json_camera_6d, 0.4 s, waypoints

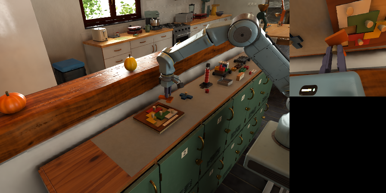R 117 -9 954, 6 88 47, -66 39 -64, 14. Camera 541, -6 -88 -47
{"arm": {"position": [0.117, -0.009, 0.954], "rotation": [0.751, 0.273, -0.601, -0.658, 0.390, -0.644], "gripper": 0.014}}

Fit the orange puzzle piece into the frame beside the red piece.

{"arm": {"position": [0.096, 0.020, 0.952], "rotation": [0.514, 0.379, -0.770, -0.856, 0.283, -0.432], "gripper": 0.010}}
